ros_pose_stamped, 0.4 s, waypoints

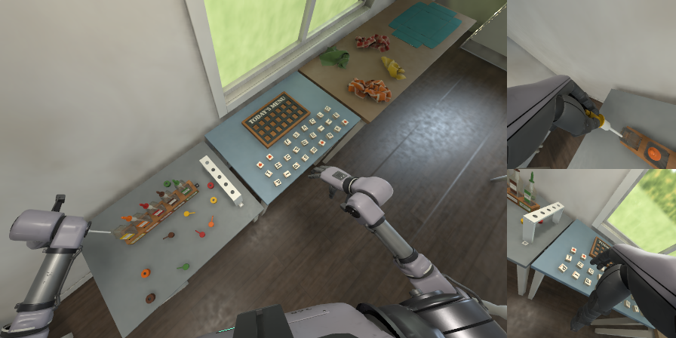R 350 -330 1092, 0 0 -100, 91 42 0, 96, tips 15 -12 123, 26 105 124, 5 106 125, -16 106 122, -40 102 103. L 366 620 1147, 0 3 -100, -4 -100 -3, 3, tips 14 -36 124, 21 -55 126, 5 -54 125, -12 -43 56, -28 -40 51. Base. Camera 215 -11 1789, 36 -7 -93, -20 -98 0
right_pose: {position: {x: 0.3504, y: -0.3297, z: 1.0915}, orientation: {x: -0.538, y: -0.843, z: 0.000, w: 0.000}}
right_gripper: {position: 0.0960}
right_thumb: {thumb_x: 0.0150, thumb_y: -0.0121, thumb_z: 0.1231}
right_index: {index_x: 0.0259, index_y: 0.1055, index_z: 0.1244}
right_middle: {middle_x: 0.0050, middle_y: 0.1064, middle_z: 0.1253}
right_ring: {ring_x: -0.0161, ring_y: 0.1062, ring_z: 0.1217}
right_little: {little_x: -0.0397, little_y: 0.1020, little_z: 0.1032}
left_pose: {position: {x: 0.3663, y: 0.6200, z: 1.1465}, orientation: {x: -1.000, y: 0.020, z: -0.001, w: 0.014}}
left_gripper: {position: 0.0033}
left_thumb: {thumb_x: 0.0142, thumb_y: -0.0359, thumb_z: 0.1243}
left_index: {index_x: 0.0211, index_y: -0.0547, index_z: 0.1264}
left_middle: {middle_x: 0.0050, middle_y: -0.0537, middle_z: 0.1246}
left_ring: {ring_x: -0.0118, ring_y: -0.0433, ring_z: 0.0556}
left_little: {little_x: -0.0277, little_y: -0.0401, little_z: 0.0513}
base: {forward: 0.0000, left: 0.0000, turn_left: 0.000}

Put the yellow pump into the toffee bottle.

right_pose: {position: {x: 0.3503, y: -0.3300, z: 1.0916}, orientation: {x: -0.538, y: -0.843, z: 0.000, w: 0.000}}
right_thumb: {thumb_x: 0.0150, thumb_y: -0.0120, thumb_z: 0.1231}
right_index: {index_x: 0.0259, index_y: 0.1054, index_z: 0.1244}
right_ring: {ring_x: -0.0161, ring_y: 0.1062, ring_z: 0.1218}
left_pose: {position: {x: 0.3645, y: 0.6268, z: 1.1455}, orientation: {x: -1.000, y: 0.001, z: -0.001, w: 0.020}}
left_gripper: {position: 0.0000}
left_thumb: {thumb_x: 0.0172, thumb_y: -0.0459, thumb_z: 0.1213}
left_index: {index_x: 0.0200, index_y: -0.0440, index_z: 0.1222}
left_middle: {middle_x: 0.0050, middle_y: -0.0517, middle_z: 0.1236}
left_ring: {ring_x: -0.0117, ring_y: -0.0434, ring_z: 0.0556}
left_little: {little_x: -0.0277, little_y: -0.0401, little_z: 0.0503}
base: {forward: 0.0000, left: -0.0002, turn_left: 0.000}
